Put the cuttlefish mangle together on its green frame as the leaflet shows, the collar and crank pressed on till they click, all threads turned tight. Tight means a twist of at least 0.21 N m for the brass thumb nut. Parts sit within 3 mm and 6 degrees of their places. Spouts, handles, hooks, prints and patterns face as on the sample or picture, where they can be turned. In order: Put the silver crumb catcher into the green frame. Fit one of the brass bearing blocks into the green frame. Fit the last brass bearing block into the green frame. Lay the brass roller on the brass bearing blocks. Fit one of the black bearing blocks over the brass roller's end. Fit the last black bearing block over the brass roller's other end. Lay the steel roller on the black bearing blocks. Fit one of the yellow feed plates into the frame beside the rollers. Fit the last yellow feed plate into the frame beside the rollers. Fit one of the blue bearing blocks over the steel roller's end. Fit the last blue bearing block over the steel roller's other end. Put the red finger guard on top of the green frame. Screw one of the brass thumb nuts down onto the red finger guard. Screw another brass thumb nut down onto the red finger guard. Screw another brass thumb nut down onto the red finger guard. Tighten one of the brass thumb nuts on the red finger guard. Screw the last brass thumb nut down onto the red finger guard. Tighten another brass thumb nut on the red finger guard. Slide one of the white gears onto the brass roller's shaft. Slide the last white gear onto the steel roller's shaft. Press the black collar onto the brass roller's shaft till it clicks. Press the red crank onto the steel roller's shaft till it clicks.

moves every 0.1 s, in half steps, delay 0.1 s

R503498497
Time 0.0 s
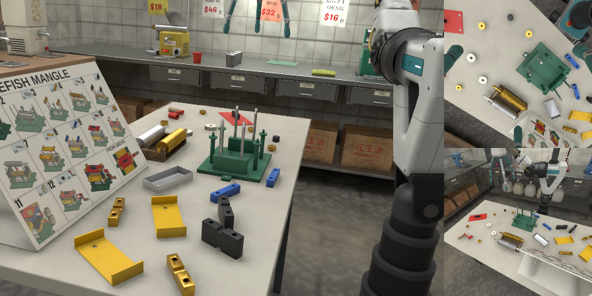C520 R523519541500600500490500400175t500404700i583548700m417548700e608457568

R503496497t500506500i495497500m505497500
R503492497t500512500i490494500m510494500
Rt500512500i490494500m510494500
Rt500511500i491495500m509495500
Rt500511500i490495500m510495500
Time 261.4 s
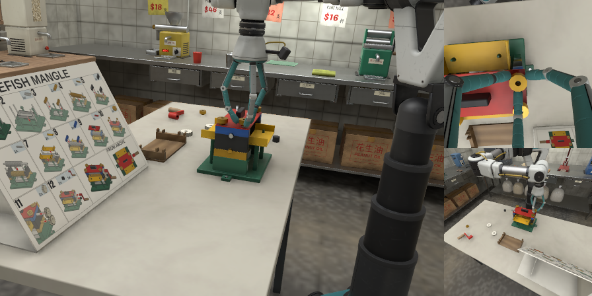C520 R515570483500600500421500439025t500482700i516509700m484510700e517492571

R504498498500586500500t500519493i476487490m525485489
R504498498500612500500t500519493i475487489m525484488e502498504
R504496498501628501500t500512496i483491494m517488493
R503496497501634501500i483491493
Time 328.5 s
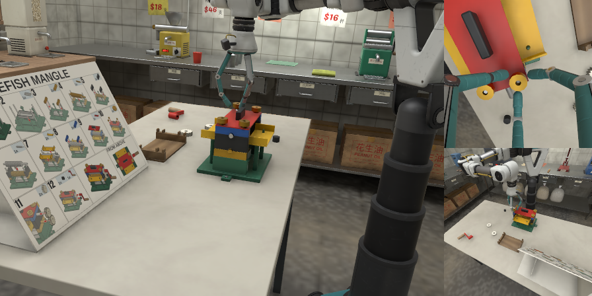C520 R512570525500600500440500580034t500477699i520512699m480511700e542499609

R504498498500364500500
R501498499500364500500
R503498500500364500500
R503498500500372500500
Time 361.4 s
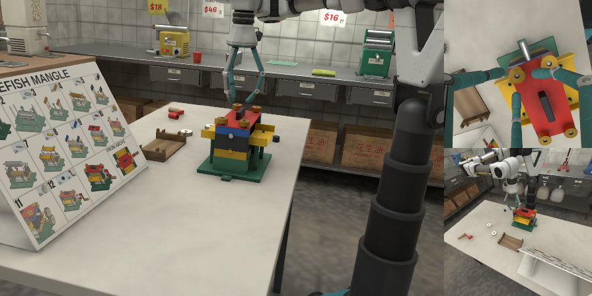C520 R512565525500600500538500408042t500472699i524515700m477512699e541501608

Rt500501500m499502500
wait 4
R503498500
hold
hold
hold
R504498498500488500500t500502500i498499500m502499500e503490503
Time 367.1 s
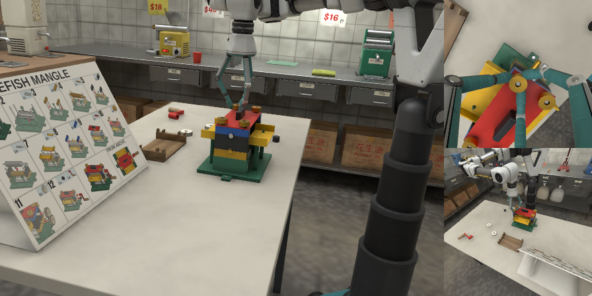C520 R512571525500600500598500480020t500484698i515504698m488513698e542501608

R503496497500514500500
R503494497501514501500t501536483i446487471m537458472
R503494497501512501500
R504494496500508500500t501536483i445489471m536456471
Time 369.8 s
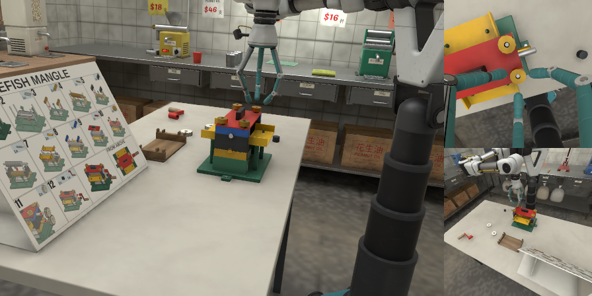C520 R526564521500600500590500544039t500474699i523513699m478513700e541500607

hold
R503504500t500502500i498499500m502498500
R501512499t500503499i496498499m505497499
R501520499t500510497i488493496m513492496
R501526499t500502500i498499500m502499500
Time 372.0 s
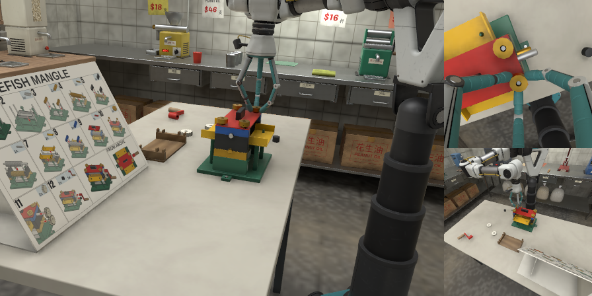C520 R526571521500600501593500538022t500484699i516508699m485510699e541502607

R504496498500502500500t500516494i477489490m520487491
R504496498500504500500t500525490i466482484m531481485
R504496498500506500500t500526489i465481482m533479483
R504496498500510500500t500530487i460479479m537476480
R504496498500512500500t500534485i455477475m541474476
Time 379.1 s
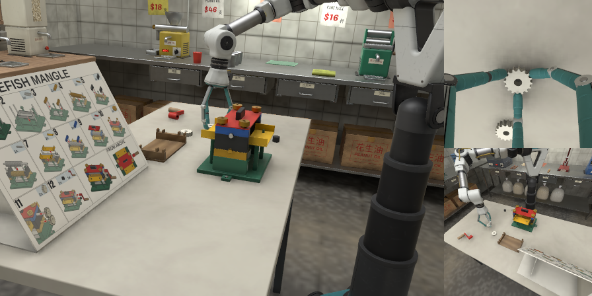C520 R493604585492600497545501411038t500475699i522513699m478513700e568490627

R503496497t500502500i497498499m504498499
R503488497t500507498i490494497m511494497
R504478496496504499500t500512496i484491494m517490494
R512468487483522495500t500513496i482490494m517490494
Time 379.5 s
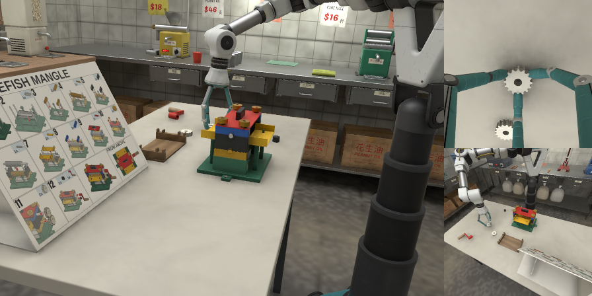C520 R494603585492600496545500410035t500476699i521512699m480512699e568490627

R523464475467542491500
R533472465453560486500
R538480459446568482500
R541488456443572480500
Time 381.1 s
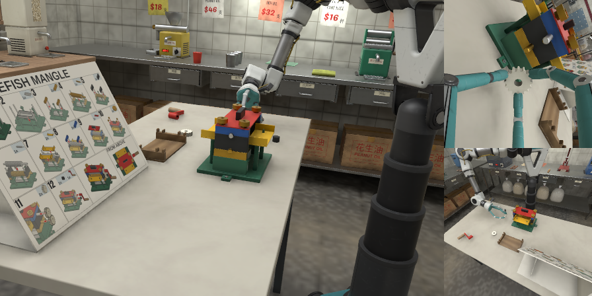C520 R520592548482531407407463505034t500477699i521512699m480512699e576489631

R536496449441530446500
R525496455459522462500
R511498464477512478500
R505498477i484490495m518490494
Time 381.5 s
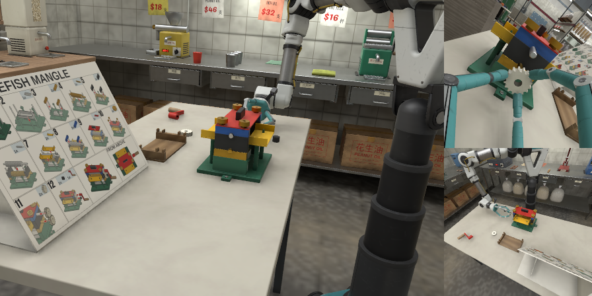C520 R524591540474510404404493526034t500477699i520513699m479511699e572497628

hold
hold
hold
R500498492499500499500
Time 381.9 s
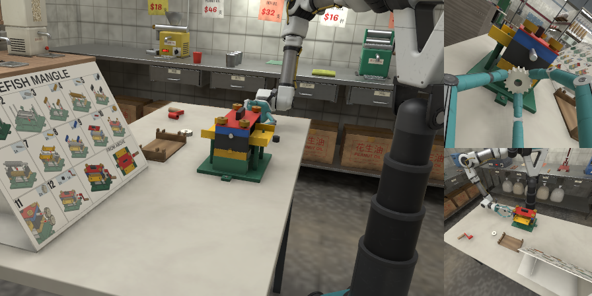C520 R524590539473509404404495526034t500477699i521512699m479512699e571498628

R497498483496502496500e486510492
R493498475
R492498471
R493500466
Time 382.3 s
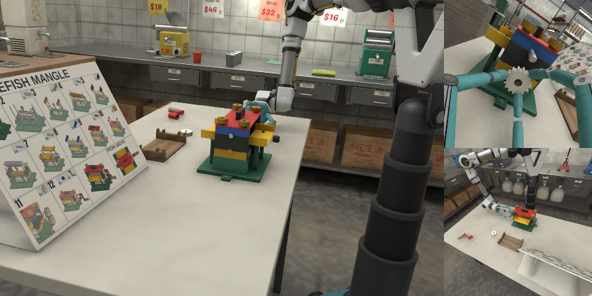C520 R523590536473508404404497527034t500477699i520512699m479512699e569499627

R493498463
R493498466
R495496470
R498496482
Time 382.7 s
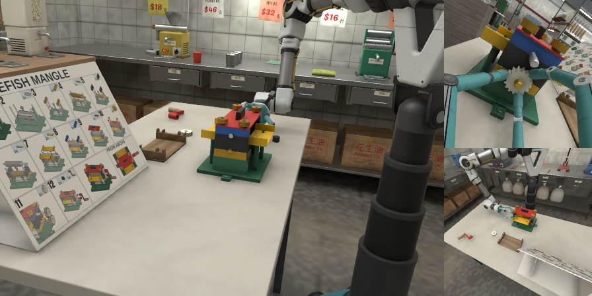C520 R521591530473508404404497527034t500477699i521512699m480512699e568501626

R501498490500500500500
R501498496
hold
hold
Rt500506499i491496498m509495498
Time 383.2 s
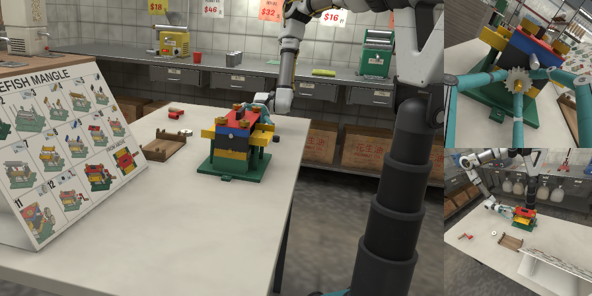C520 R521591529473508404404497527037t500476699i522513700m478513700e568501626

R503498497t500501500i500500501m500500501
Rt500499500i501500500m499500500
Rt500498500i501501500m499501500
Ri501501499m499501499
R503498500t500497500i502501500m498501500
R505498510t500495500i505502500m495503500
R508498521t500495500
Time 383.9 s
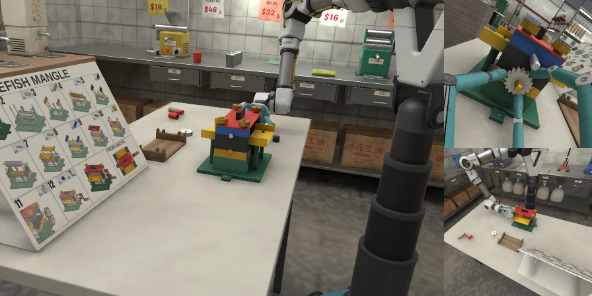C520 R521591529473508404404497527042t500473699i524514699m477514700e568501626

R516498542t500496500i503502500
R516496559503498503500
R500494562515486516500m499500500
R475490553530470536500
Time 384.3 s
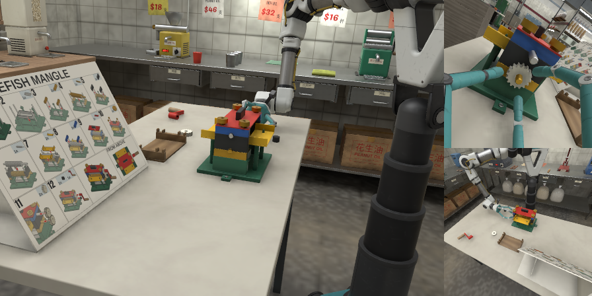C520 R523591537473509404404496526051t500468699i528516699m473516700e570498628

R452488540543458551500
R440486532550452560500
R437486526553450563500
R437484524555448564500
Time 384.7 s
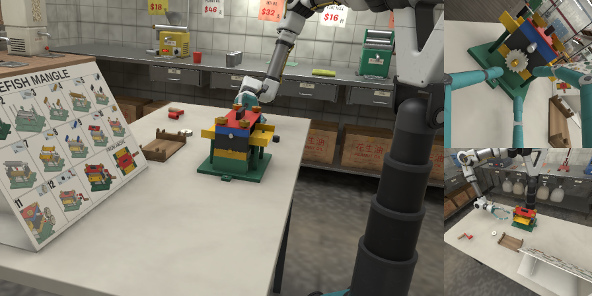C520 R516590545492528404407463496052t500468699i528516699m472516700e571493629

R440484521555448564500
R443484521555448564500
R444486519555448564500
R444486519556450563500
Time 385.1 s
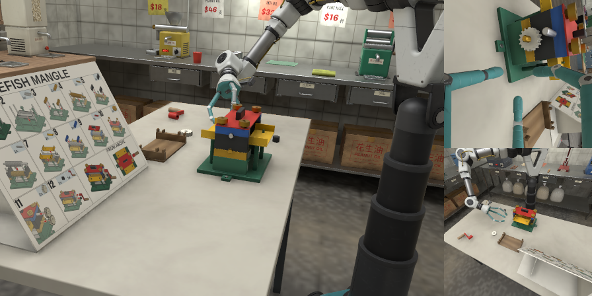C520 R505590549503558419436439454052t500468699i528516699m472516700e571490629

R445486518555448562500
R447488519555446562500
R447490519555440556500
R445490518554434550500
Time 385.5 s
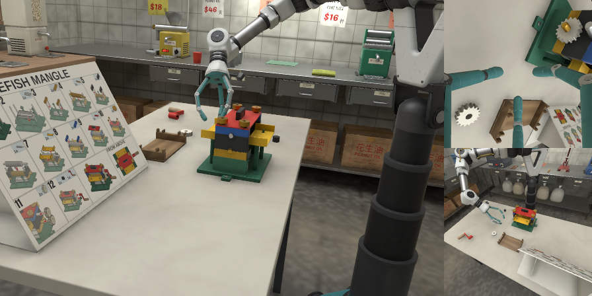C520 R494590555498582443481444420052t500468699i528516699m472516700e569489628

R443490518553428540500
R441492516551422531500e434512466
R441494516550420519500
R444498516550418514500
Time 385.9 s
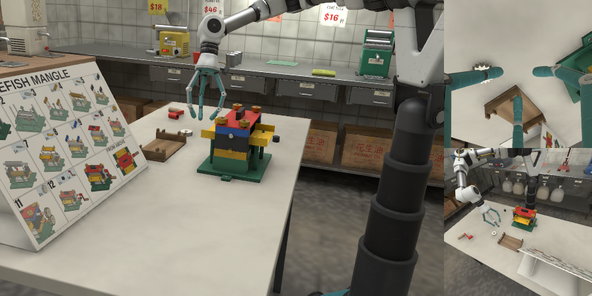C520 R484590560496595470533472410052t500468699i528516699m472516700e558491622

R448510515547424508500
R457522512543432507500
R473528508530454503500
R489526503
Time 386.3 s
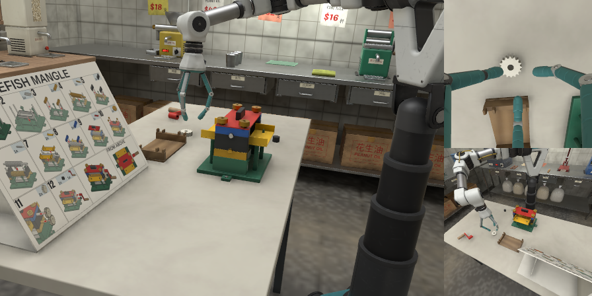C520 R474593564499600496571498430052t500468699i528516699m472516700e546494613

R500516503
hold
hold
R503498497
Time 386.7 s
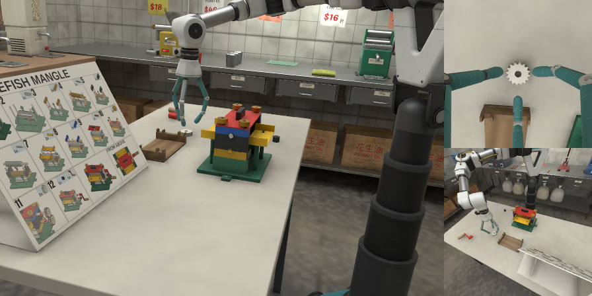C520 R473596565499600500575501434052t500468699i528516699m472516700e545495612

hold
R503498497
R503506497
R503516497
R503528497
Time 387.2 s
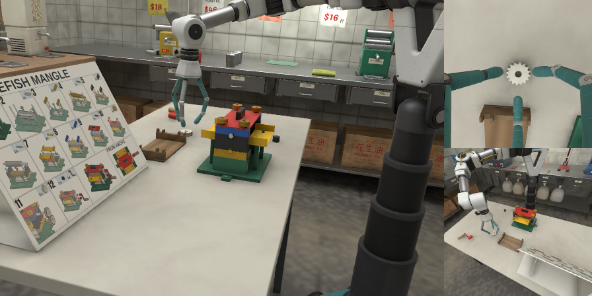C520 R473597565499600500575501434052t500468699i528516699m472516700e545495612

R503534497
R503532500
R503524500
R503514500
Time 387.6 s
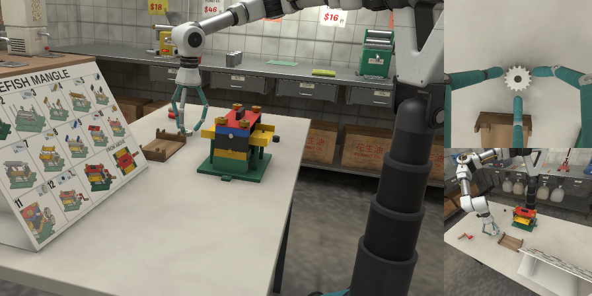C520 R473603565499600500575501434052t500468699i528516699m472516700e544497611

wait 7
R501496499
hold
hold
R503496497
hold
Rt500504500i496497500m505497500
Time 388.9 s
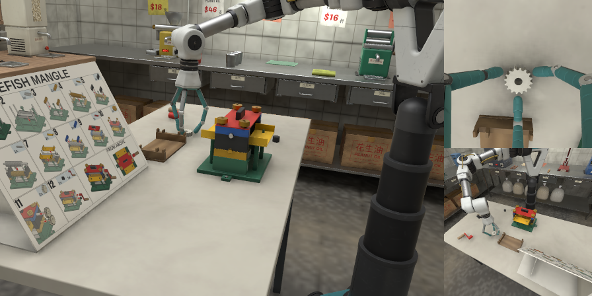C520 R473604565499600499575501434052t500468699i528516699m472516700e544498610

R504500498
Rt500504500i496498500
Rt500504500i496498500m505498500
R501498499i496498500m505498500
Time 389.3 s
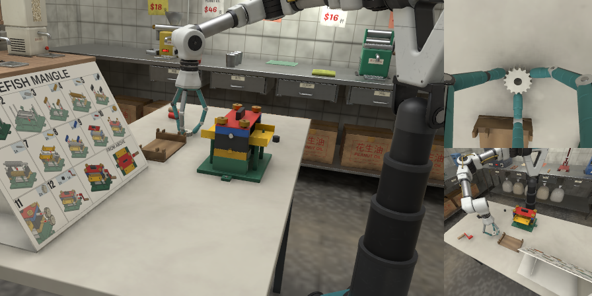C520 R473604565499600500575501434040t500473699i523513699m478513700e544498610

Rt500504500i496498500m504497500
Rt500502500i496498499m504497499
Rt500507498i490494497m510494496
R504492498t500513496i483490494m517490494
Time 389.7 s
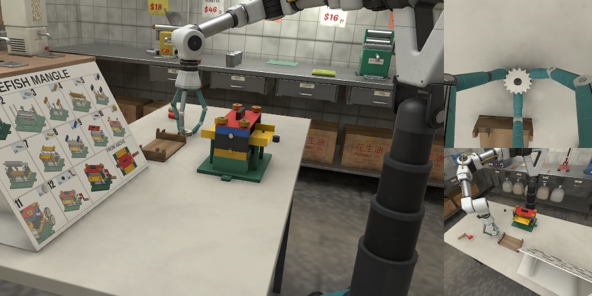C520 R473604565499600499575501434037t500474699i521513699m480512700e543498610

R504482498t500509497i488493496m512493496
R513468495491510492500t500508498
R529458492479528478500i489492496
R546458488465546465500
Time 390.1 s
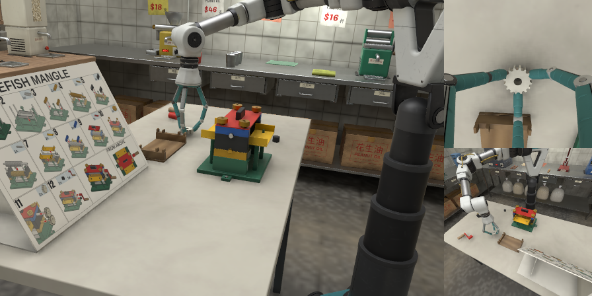C520 R475600564503600495570494429036t500475699i521513699m480511699e545497611

R559464484456558454500
R566472482450564448500
R569476482447566445500t500510497i488491496m511493496
R571478482446566447500t500512497i486490495m513492496
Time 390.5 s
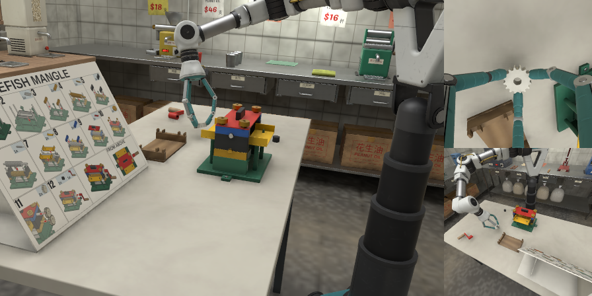C520 R487594559524589461532455417035t500474699i521513699m481511699e550499615

R574480482446566447500t500513497i484489495m515491495
R576480480446566447500
R577480479447566445500i485488494m514491495
R578482477447566445500
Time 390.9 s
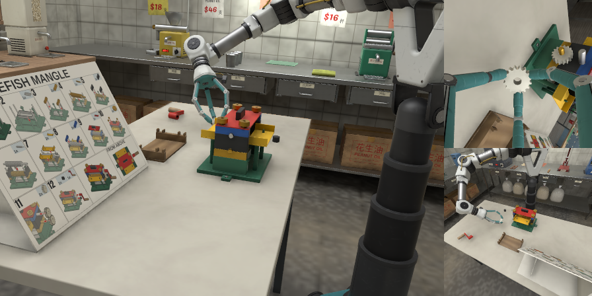C520 R501590553527561425480427434035t500475699i521512699m482511699e559500622

R581482474447566445500
R582482473447568445500
R582480473447568445500
R582482473448568447500
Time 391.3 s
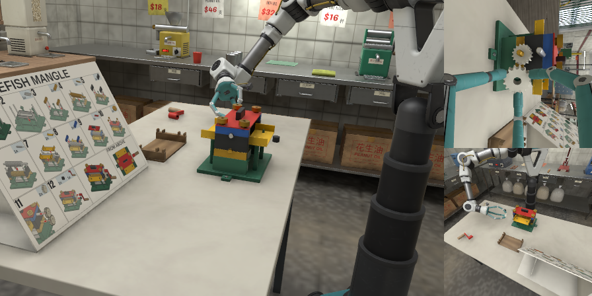C520 R514584547506527404435427476035t500474699i521512699m482511699e570496628

R581482471450566448500
R567486469459556456500
R541490470472538471500
R517494475
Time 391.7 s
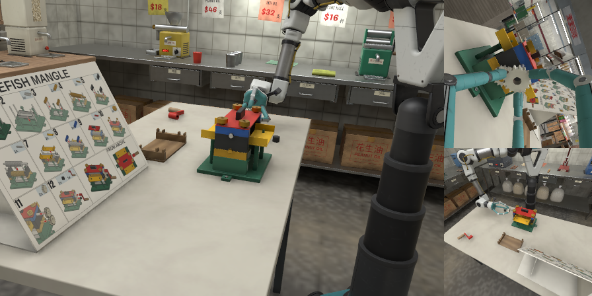C520 R524581542476504403417448519035t500474699i521512699m481511699e574493630

R505496486496506496500i486487495m513491496
hold
hold
hold
R498496496497500492500
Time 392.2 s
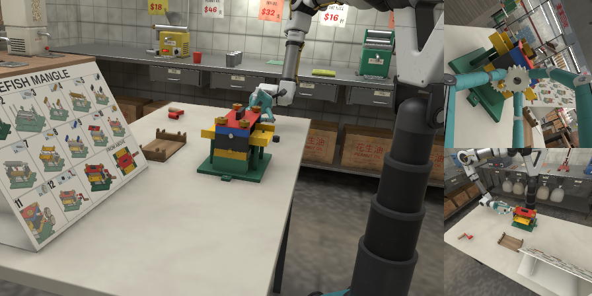C520 R525580540473502404416450522035t500474699i521511699m482511699e574494630

R497496494494500483500
R497498492492500476500
R497498492492498473500
R495498490490498472500
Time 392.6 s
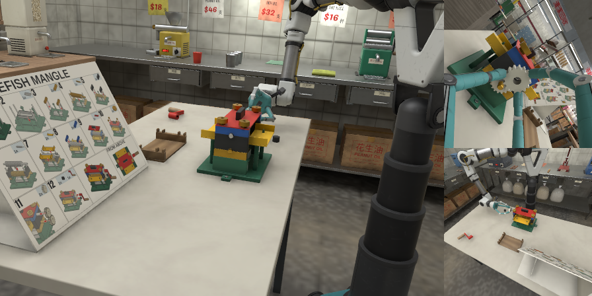C520 R524580540473502404412460524035t500474699i521511699m482511699e574494629

R495498490489498471500
R495498487490500472500m512490496
R495498485492500476500
R495498479495500485500
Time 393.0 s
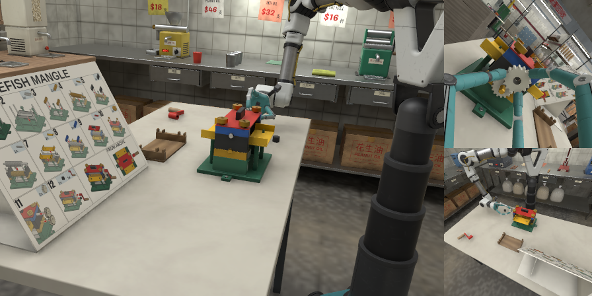C520 R523580538475500403406477525035t500474699i521511699m482510699e573496629

R495498473
R492498465
R491498462
R493498463
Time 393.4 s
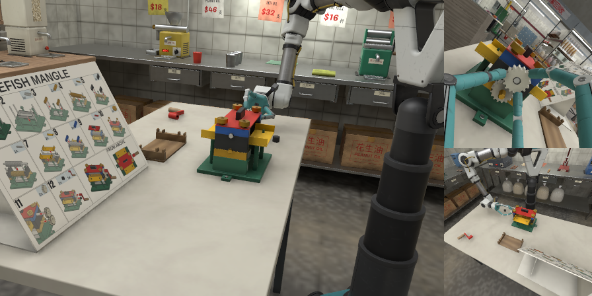C520 R521580533475500403405483525035t500474699i521511699m481510699e572498628

R496496472
R498496485m511491496
hold
hold
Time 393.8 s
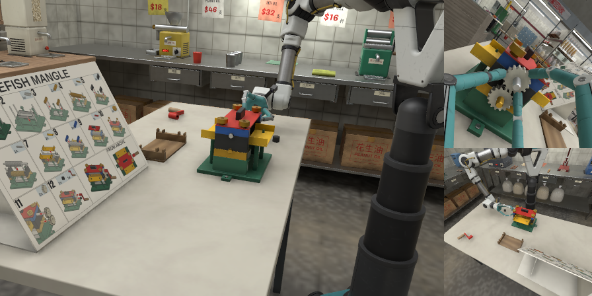C520 R520580529475500403405482525035t500474699i521511699m481510699e571499628

Rt501518495i483485494m514490495
Rt501520494i480483492m518488493
Rm518487493
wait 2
Re507510501
hold
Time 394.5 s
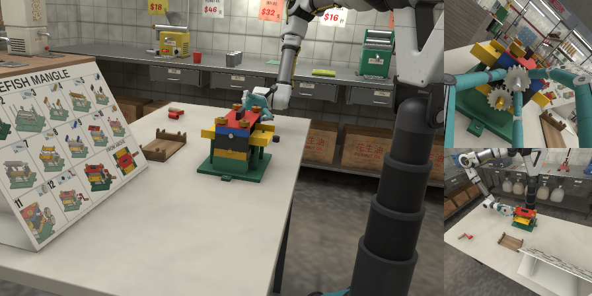C520 R520580529475500403405482525034t500474699i521511699m482510699e572499628

R503498494e511512502
Re511512502
hold
Re511510502
